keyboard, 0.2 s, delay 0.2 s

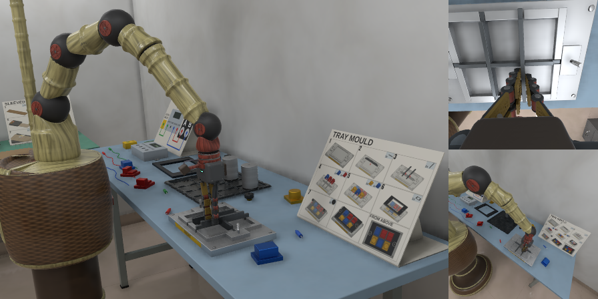R -68 522 1344, -1 100 0, 46 0 -89, 7. Base. Camera 1376, -2 23 97, 100 7 0

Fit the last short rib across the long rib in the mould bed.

> f4 x7
